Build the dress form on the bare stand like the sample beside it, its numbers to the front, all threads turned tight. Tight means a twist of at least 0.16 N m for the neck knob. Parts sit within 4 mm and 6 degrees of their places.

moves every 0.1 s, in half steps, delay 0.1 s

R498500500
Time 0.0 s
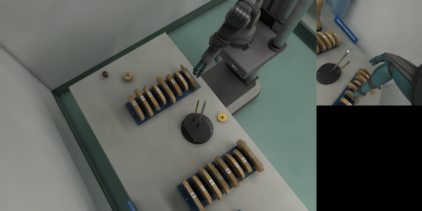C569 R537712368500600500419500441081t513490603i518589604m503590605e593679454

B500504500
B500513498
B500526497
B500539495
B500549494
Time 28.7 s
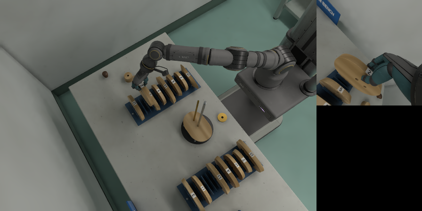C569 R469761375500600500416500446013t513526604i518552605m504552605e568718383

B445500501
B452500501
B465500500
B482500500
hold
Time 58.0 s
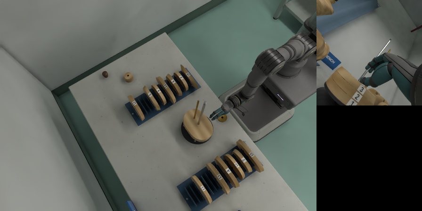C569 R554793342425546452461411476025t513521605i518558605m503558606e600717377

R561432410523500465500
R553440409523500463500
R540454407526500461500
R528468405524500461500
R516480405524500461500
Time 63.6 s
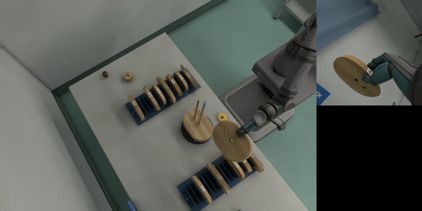C569 R564728309424543452464410477013t513527604i518552605m503552606e636684396

R458460581477500535500
R451466592479500533500
R443474601482500530500t503518494
R436490606487500520500
R437504602490500513500
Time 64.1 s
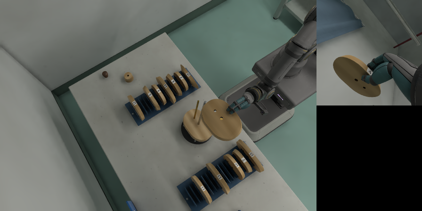C569 R555718328416512446490401493013t513527604i518552605m503552606e633684399

R448520583495502507500
R464528557
R480522529498500502500
R490510513498500502500
hold
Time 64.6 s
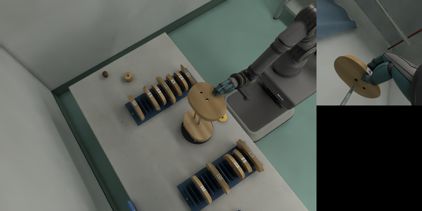C569 R544722345416504446497400497013t514527605i518552605m503552606e626686399

R500498500
hold
hold
hold
R496508497503502505500
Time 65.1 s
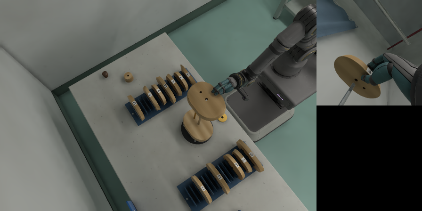C569 R544722345416503446497400498013t514527605i518552605m503552606e626687399

R492516497507504509500
R492518497509504505500
R494512499506502499500
R500506502505500497500
R504504503
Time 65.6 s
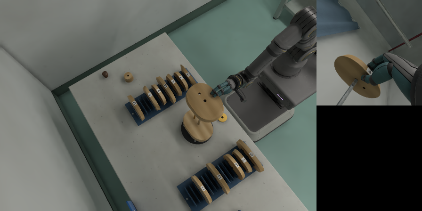C569 R543725345415504448499400493013t514527605i518552605m503552606e623688397

R503504505500500500500t500518494
R503506505497500504500
R502512502493500509500
R500518500492500513500
R500516500492500511500
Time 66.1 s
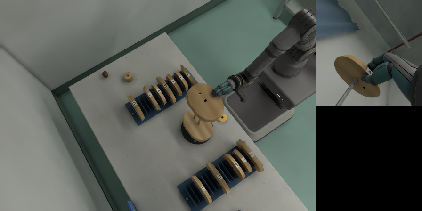C569 R544727345415501448502400495013t514526605i518552605m503552606e622688397

hold
hold
hold
R500514502500500498500
R500532502501500496500
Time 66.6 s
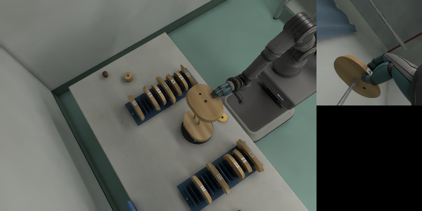C569 R544728345415496448506400497013t513526605i518552605m503552606e618691394

R500550502498500498500
R498558502498500502500e460536468
R500552502
R500538500
R500524500
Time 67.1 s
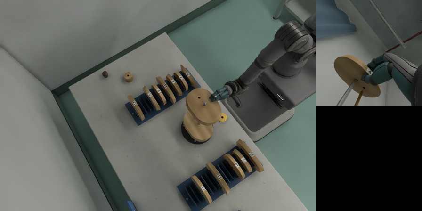C569 R544739345415496448506400498013t513526605i518552605m503552606e611696390

R500516500
R500516502
R500516502
R500514502
hold
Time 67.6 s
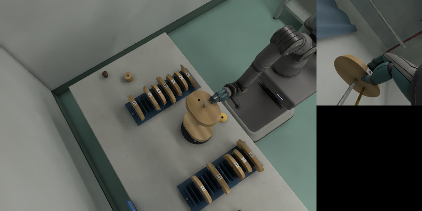C569 R544744345415496448506400498013t513526605i518552605m503552606e608700388

R500500500
hold
hold
hold
R500500502t501514496i499492498m500495498
R500502502t500505499i500497499m500498499
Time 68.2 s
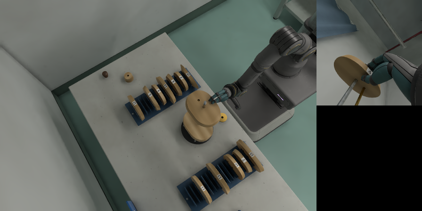C569 R544744345415496448506400498013t513526605i518552605m503552606e608700387

R500506502t500499500i500501500m500501500
R500512500500500498500t500499500i500501500
R500534500503500492500t500499500i500502500m500502500
R498558500506500487500t500498500i500503500m500503500
R498582500509498481500t500495500i500505500m500506500
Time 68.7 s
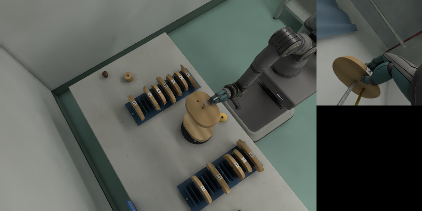C569 R544747345415498448504400498017t513524605i518553605m503553606e607702387

R498596500511498477500t500496499i500503500
R500602500512498475500i500502500m500503499
R500604500512500475500t500500499
R500604500512500475500
R500604500512500475500
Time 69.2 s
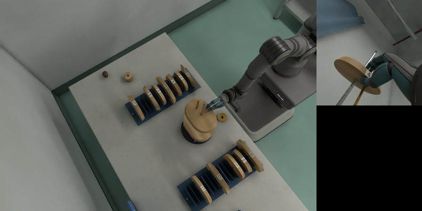C569 R544769345416516448487401490026t513519604i518557605m503559605e600711383

R498602502514500476500
R502596502512500475500
R513568510508500483500
R523534520506500489500
R518498545508500487500
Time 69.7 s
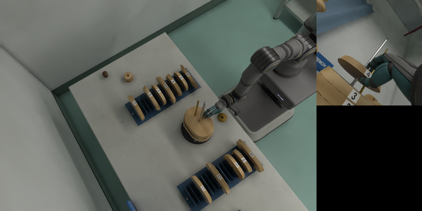C569 R545792346421535450470406481026t513519604i518558605m503559605e595722380

R501472567511500481500
R475452587516498474500
R458444597521498469500
R445442601523500465500
R440446598523502463500
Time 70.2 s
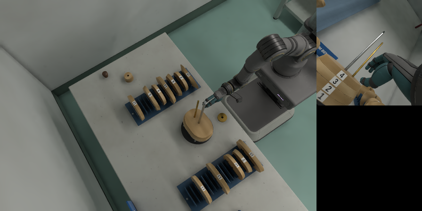C569 R543787361429552454456415472026t513520604i518558605m503559605e600708389

R433454587524502461500
R427466576524500461500
R421476561526500461500
R416486553526500461500
R413490542526500461500
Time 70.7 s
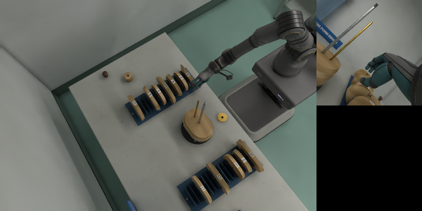C569 R528778380449579466434438458026t513520604i518558605m503559605e611693400

R410494538526500461500
R408498533526502461500
R407504531525502463500
R404514521525502463500
R406526507523500463500
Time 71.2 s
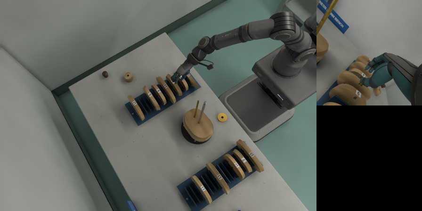C569 R509778389476596483420471448026t513520604i518558605m503559605e604698401

R415538490523500467500
R430542482518502472500
R456530482512502484500
R481514489505500493500
hold
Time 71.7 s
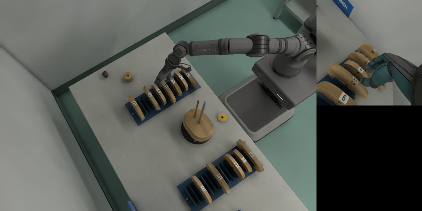C569 R492785389500600500416500446026t513520604i518558605m503559605e588722397

hold
hold
hold
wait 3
R502500498
hold
